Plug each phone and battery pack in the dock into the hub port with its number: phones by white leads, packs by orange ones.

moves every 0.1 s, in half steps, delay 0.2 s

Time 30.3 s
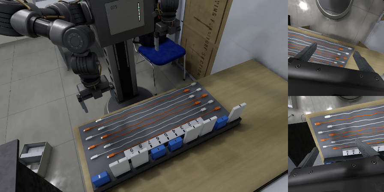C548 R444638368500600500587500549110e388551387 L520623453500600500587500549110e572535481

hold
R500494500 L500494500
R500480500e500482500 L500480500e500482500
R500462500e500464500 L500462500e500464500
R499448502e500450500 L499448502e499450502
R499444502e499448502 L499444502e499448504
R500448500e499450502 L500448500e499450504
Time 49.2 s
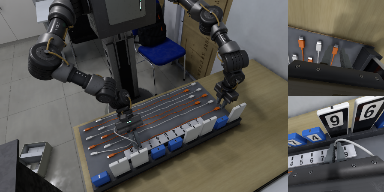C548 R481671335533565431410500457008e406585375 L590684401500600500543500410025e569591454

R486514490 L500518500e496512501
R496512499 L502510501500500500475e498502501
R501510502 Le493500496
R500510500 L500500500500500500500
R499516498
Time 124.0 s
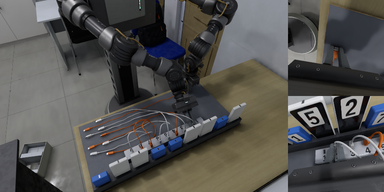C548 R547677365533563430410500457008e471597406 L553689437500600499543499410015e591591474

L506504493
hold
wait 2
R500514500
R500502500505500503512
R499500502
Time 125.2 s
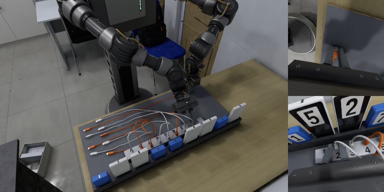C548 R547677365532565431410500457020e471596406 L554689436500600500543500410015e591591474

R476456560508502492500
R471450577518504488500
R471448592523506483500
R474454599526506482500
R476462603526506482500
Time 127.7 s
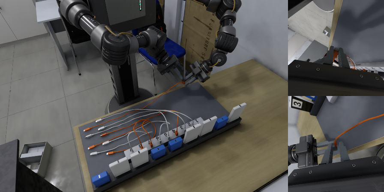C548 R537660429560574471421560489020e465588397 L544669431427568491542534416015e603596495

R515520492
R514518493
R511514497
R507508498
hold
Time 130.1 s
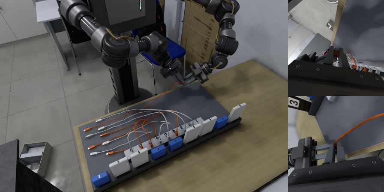C548 R541665427560574471420560489008e464591398 L542668430421560489540538416015e602599497

hold
L508492500
L524480502e509480506
R507496483495500503500 L544470514496500493500e521460522
R521490454487498509500 L558468530489502480500e529452545
R534486426477496517500 L568472549483504471500e533452569
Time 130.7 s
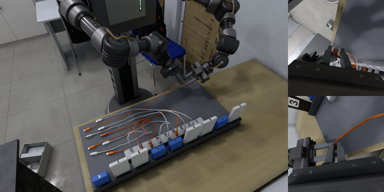C548 R541665427560574471420560489008e464591398 L544667431421560489540537416025e603597497

R539484415472494521500 L571482569482504468500e533458585
R538486413467492522500 L568492580480504466500e529462599
R532490418467492524500 L559500582480504466500e523468601
R526498424465494524500 L546502568483504471500
R523502430465494524500 L531502548487504478500
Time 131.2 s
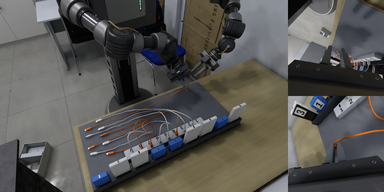C548 R548662410551576459414545476008e469583401 L560661443435574482544517412025e611586515

R523510430467492524500e532516542 L516502525493504486500
R525516428467492524500e525536538 L506502510498502493500
R529526421467494522500e521554539
R535532414470494521500e519562544
R534534420477496515500e513564543
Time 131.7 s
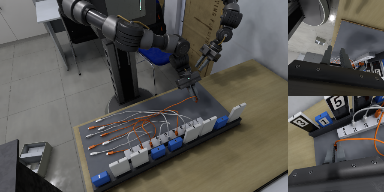C548 R555663392538571441409517461008e478584410 L567662454448582475543500410025e613583529

R530530434488496507500e511552538
R518520455494498500500e506532524
R508510477e501516511
Re499506502
hold
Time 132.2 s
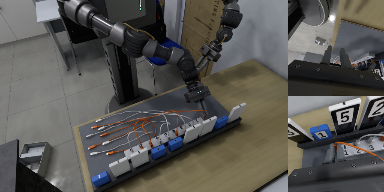C548 R562670374532565431410500457008e482596420 L567662454448582476543500410025e613583529

hold
R486502492e485506477
R474506483502500501500e472506459
R468510479e470510459
R476512483
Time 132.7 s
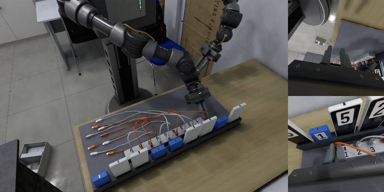C548 R562671373533564431410500457008e481597419 L567662454448582476543500410025e613583528

R486514492
R494512498
R501510502
R502510501
R501514498
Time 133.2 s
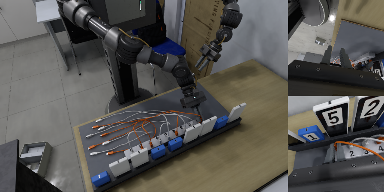C548 R557674370533565431410500457008e476599413 L567662454448582476543500410025e613583528

R500520500
R500528500
R500534500
R500528500
R500526500
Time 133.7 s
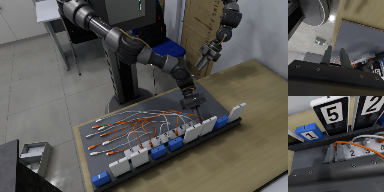C548 R557676370533564431410500457008e477601415 L567661454448582475543500410025e613583528

hold
hold
hold
R500514500 L503500497500500500494
R500502500503500503512 L503498497
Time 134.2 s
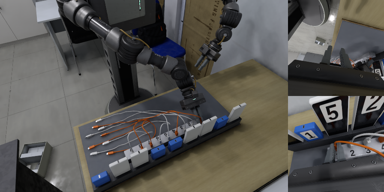C548 R557677370533563430410500457008e477602416 L567661454448582475543500410025e613583528

R499500502 L503496497
R499496504502500501500 L501494498
R491480518 L498492501
R482466530502500499500 L498492501
R476454535508508500500 L500494500
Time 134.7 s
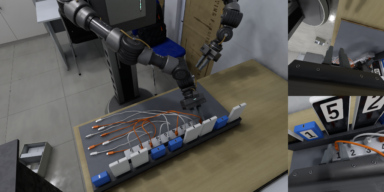C548 R557676370533564431410500457020e477601415 L567661454448582475543500410019e613582529

R474446528513516499500 L501494498
R475450524519524497500
R470458519523528498500 L500494500
R467466516527532499500 L499494502
R463468513528532497500 L500494500
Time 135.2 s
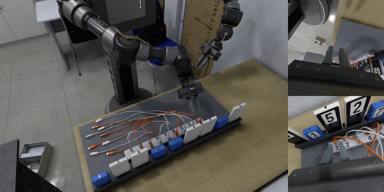C548 R551665378526571434405505468020e474596409 L567659454448582475543500410019e613582529

R459470514526532497500 L500494500
R457472513526530497500e502452486 L500494500
R451474514526530497500e503418480 L498494499
R441474511527532499500e497404474 L500494500
R433476511529534499500e484420469 L500494500
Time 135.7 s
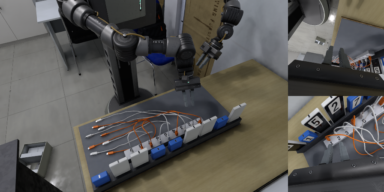C548 R542658382514583447401513495020e474591407 L567658454448582475543500410019e613581529

R429478510529534500500e472432464 L500494500
R425480509527532499500e460444456 L498496499
R421482508527532499500e448452453 L498494499e500504500
R417482509527532499500e441454449 L499494502e502496501
R415484508527532499500e429456448 L499494502
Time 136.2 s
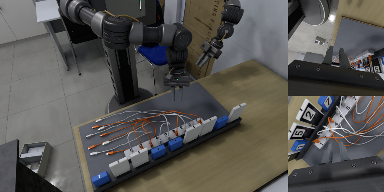C548 R526652384504593464404513524020e469573399 L567657454448582475543500410019e613580529

R409486507528532497500e421458448 L500494500
R403488505528532497500e411460447 L498492499
R397490506530532498500e403454451 L498494499
R399492506527530499500e403450460 L498494499
R412492505523526498500e417454471
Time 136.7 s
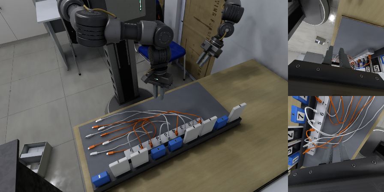C548 R504649386500599485414508551020e451562387 L567655454448582475543500410019e613579530

R432496507517518498500e433468480 L500496500
R462498504511510499500e461482490
hold
hold
hold
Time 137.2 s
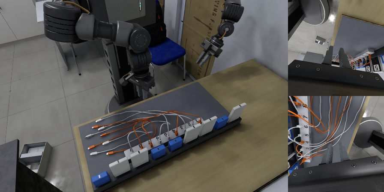C548 R488647388501600499424501565020e433553380 L567654454448582475543500410019e613579530

hold
R498500499
B499500494
B498500484
B496500471
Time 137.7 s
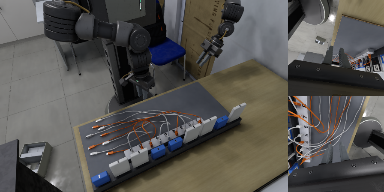C548 R488647387500600500424500565020e433553380 L567654454448582475543500410019e613579530

R496500499 L497498497 B495500460
B494500450
R496500499 B493500441
R498500500 B491501433
B490501426
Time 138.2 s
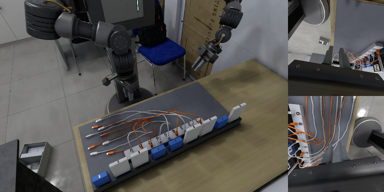C548 R470647386500600500433500574020e416553385 L557654441445582482531500405019e613579513

R496498502 B490501423
L496498500 B490501421
B489501418
B489501420
B490501423
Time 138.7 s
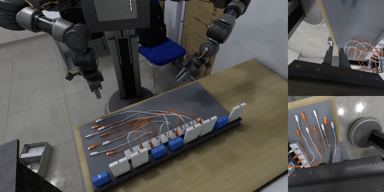C548 R431647392500600500456500590020e381553404 L530654420443582498503500400019e605579476

B491501426
B491501433
B492501440
L503500501 B493500448
R503500501 B495500458
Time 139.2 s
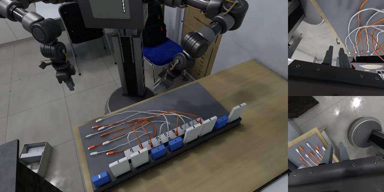C548 R397647407500600500482500598020e351553433 L500654408444582514476500403019e586579441

L503500501 B496500470
R504500498 B498500481
L504502500 B501500490
R503500498 B509500487
B521500471
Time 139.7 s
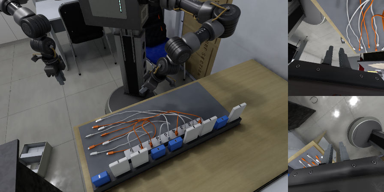C548 R384647416500600499493501600020e340553450 L486654405446582520465500406019e573579425

R495504496 L495500496 B533499452
R490506495 L490502492 B541498439
L488502494 B545497436
B542498441
R504496505500500500500 B534498452
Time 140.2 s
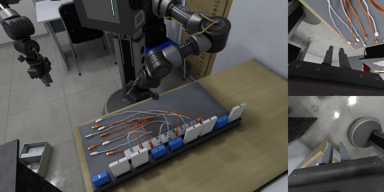C548 R363648413500600500508500600020e327553453 L463654388449582527452500412019e556579400

B521499469
L508496506 B509500489
R506496503 L509496506 B503500508
B503500523
R504498499 B505500537
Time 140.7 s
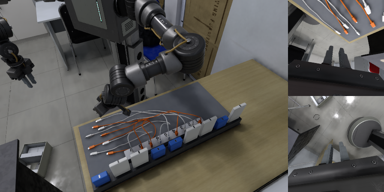C548 R345648413501600500520500598020e311553458 L441654376454582534442500419019e530579372

R501502496 L501504496 B508500549
R502502496 B510500559
L503500500 B512500567
R503498500 B512501573
B513501578
